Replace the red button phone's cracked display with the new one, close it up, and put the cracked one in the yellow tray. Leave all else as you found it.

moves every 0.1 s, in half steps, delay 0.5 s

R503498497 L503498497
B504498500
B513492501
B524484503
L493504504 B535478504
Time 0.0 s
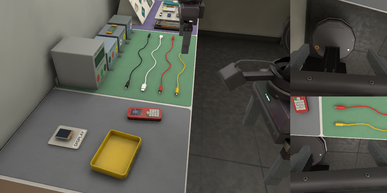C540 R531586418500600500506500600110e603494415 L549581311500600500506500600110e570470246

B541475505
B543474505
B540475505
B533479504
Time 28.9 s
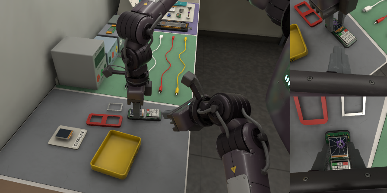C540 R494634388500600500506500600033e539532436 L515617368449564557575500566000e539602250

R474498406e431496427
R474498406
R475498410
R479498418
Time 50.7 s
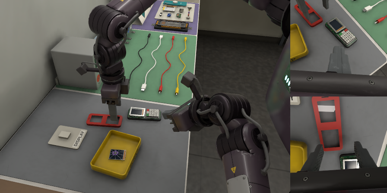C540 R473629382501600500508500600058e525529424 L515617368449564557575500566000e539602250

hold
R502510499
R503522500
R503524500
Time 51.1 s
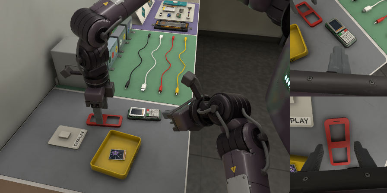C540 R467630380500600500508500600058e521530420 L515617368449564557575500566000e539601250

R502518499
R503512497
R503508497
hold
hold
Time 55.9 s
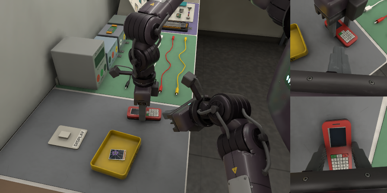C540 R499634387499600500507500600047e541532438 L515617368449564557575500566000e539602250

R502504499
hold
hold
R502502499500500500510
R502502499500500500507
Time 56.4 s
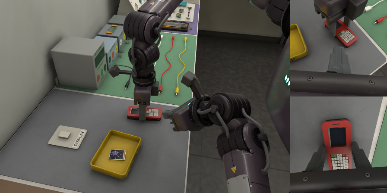C540 R499634387500600500507500600047e541532438 L515617368449564557575500566000e539602250

hold
hold
R502500499
hold
R502496499
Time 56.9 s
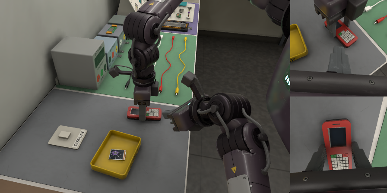C540 R499634387500600500507500600047e541532438 L515617368449564557575500566000e539602250

R502494499
R503488497
R506482498
R507484499
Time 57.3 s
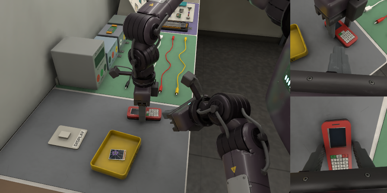C540 R499635387500600500507500600054e541532438 L515617368449564557575500566000e539602250

hold
hold
hold
R502498499500500500482
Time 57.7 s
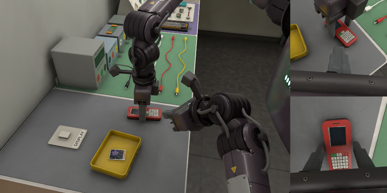C540 R499633387500600500507500600054e542532438 L515617368449564557575500566000e539602250

hold
hold
hold
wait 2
R502502499
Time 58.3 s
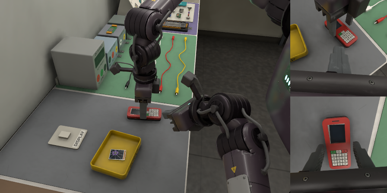C540 R500631387500600500507500600054e543532439 L515617368449564557575500566000e539602250

R502504499
R502508499
R502512496
R503518497e488498492
R503528497e489504494
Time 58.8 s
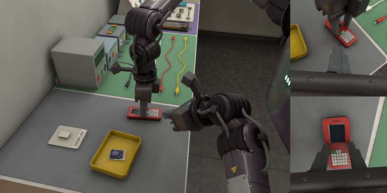C540 R500631387500600500507500600036e543532439 L515617368449564557575500566000e539602250

R503532497
hold
hold
hold
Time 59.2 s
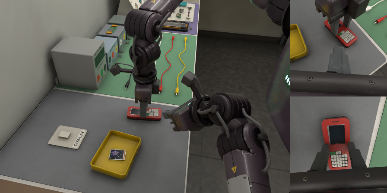C540 R500632387499600500507500600036e542531438 L516616368449564557575500566000e539601250

hold
R504536499
R503538497
hold
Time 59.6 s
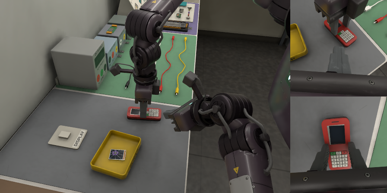C540 R500633387499600500507500600036e542531438 L516616368449564557575500566000e540602250

hold
hold
R503542497
R504546499
Re492522497
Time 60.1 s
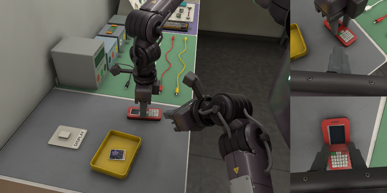C540 R500633387499600501507500600036e541531438 L516616368449564557575500566000e540602250

R497502500500500500500 L496502501e500500500
Re497494497
hold
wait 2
R502500499500500500524 L493508514
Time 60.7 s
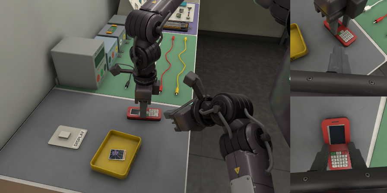C540 R500633387499600501507499600036e542532438 L516616368449564558575500566000e540602250

R502498499 L485520532
R499496498 L480530547
R496494498499500498500 L475532554
L477528547
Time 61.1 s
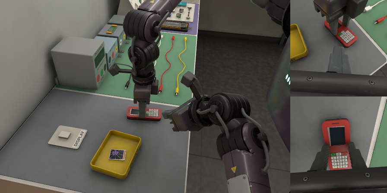C540 R499633387499600501507500600036e541531438 L515617368449564557575500566000e539601250

L484520533
R502498496 L495510515
hold
hold
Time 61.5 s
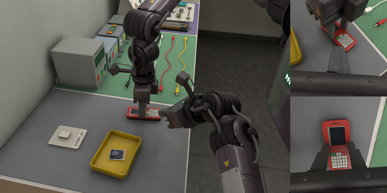C540 R499632387500600500507500600036e541531438 L512621375449564557575500566000e541603256

hold
hold
hold
hold
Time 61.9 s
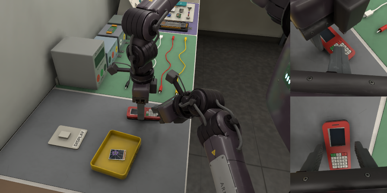C540 R498632387500600500507500600060e541530438 L508626383449564557575500566000e543604263

R502500499
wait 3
R503506497 L489508512
R503514497 L477516525
R503514500 L480522523
R503510500 L489524512
L495520504
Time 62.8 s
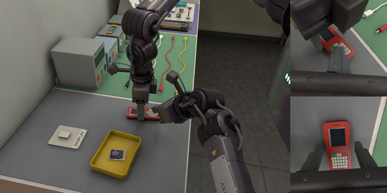C540 R498632387500600500507500600060e541531438 L508626383449564557575500566000e543604263

L502514499
L502516496
hold
hold
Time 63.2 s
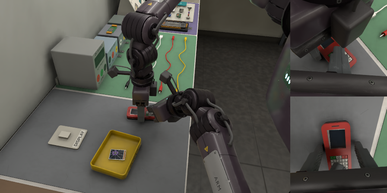C540 R498635388500600500507500600060e540532438 L504630388449564557575500566000e544604267

hold
R500498500500500500460
R502498499501500502460
R500498497501500502460
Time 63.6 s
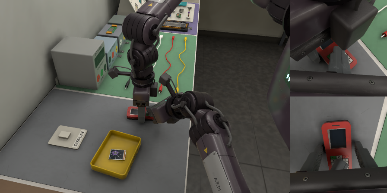C540 R499635387500600500507500600060e540532438 L504631388449563559575499566000e544604267

hold
hold
R502500499500500500460
R502500499500500500490
R500498500500500500490
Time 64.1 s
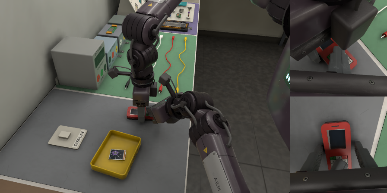C540 R498635387500600500507500600060e540532438 L504631388449563559575499566000e544604267

R501498502500500500490
R501494502
R501492502
R502490499
R500492497
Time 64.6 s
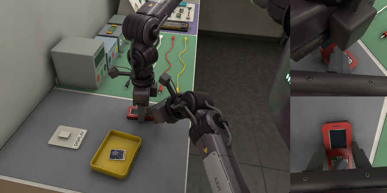C540 R498635387500600500507500600047e540532437 L504631388449563559575499566000e544604267

R500494497
hold
hold
hold
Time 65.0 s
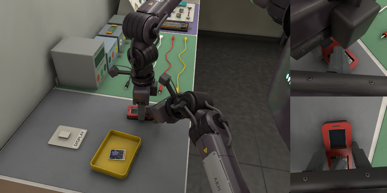C540 R498634388500600500507500600047e541531438 L504631389449563559575499566000e544604267

L500520494
L500524494
R502498499
R502496499
hold
R500496500
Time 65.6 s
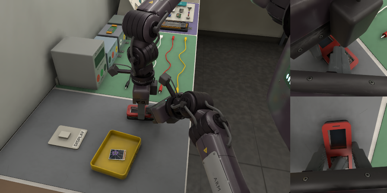C540 R498633387500600500507500600047e541531438 L504631388449563559575499566000e544604267

hold
R502496499
hold
hold
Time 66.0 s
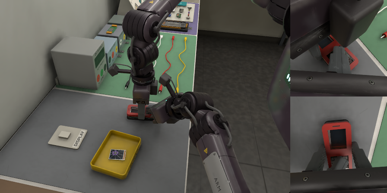C540 R498633387499600500507500600047e541531438 L504631389449562559575499566000e544604267

L499530493
L499534493
hold
R503496500
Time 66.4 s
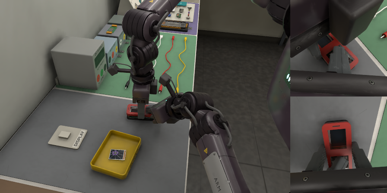C540 R498632387499600500507500600047e541531438 L504631389449562559575499566000e544604267

R502494499
R502494499
hold
hold
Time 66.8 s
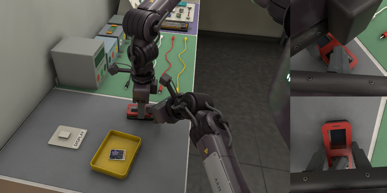C540 R498632387499600500507500600047e541531438 L504631389449561560575499566000e544604267

hold
L498540491
L498544491
R503496497 L498544489
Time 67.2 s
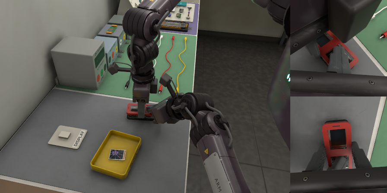C540 R498631387499600500507500600047e541531438 L504631389449561560575499566000e544604267

R503494497
R502494499
R502494499
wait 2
R502502499 L496530490
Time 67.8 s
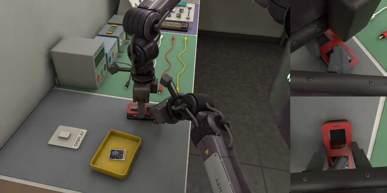C540 R498631387499600501507500600047e541531438 L504631389448560561575499566000e544604267

R502506499 L496518490
R502508499 L498506491
R503510497 L498498494
R503504497 L499496496
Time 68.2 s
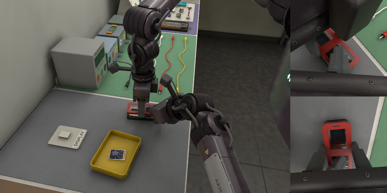C540 R498631388499600501507499600047e542531438 L504631389448561560575499566000e544604267

R503498497500500500500
hold
hold
R502500499 L506482492
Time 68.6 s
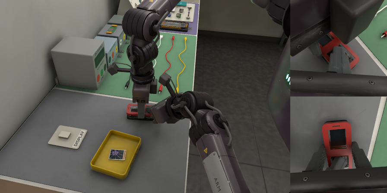C540 R498632388500600500507500600047e541531438 L504631388449563558575500566000e544605267

L511466485
L522460465
R500498497 L534464441
R493490495 L540466433
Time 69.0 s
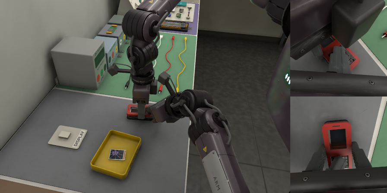C540 R498632387500600500507500600047e541531438 L504630388449564558575500566000e544605267

R482484495 L537470436
R455490488 L529476448
R426496482500502500500 L519484464
R412500478e438496450 L510492481
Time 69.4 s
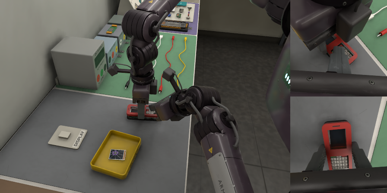C540 R498633387500600500507500600047e541531438 L508622381449564557575500566000e543604261

R409500478e440496446
R412498478e444498442 Le496502501
R423502479e450502443
R454516487
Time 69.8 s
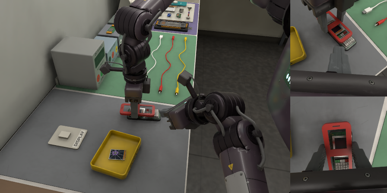C540 R491631386500600500507500600047e538531436 L514617370449564558575500566000e541603252

R485528495500502500500 L504498499
R500526500
R503516500
hold
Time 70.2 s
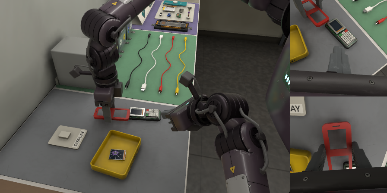C540 R471631381500600500508500600047e525530424 L514617369449564557575500566000e540602250

hold
hold
hold
hold
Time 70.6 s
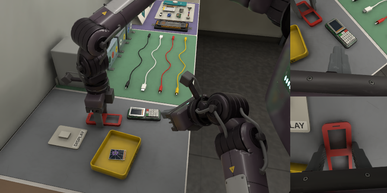C540 R466636380501600500509500600047e520532419 L515617369449564557575500566000e539602250

R503482497500500500510
R510462499500500500506
R543458510
R582466521500498500500
R602480525e562488562
R600492524500498500500e563494557
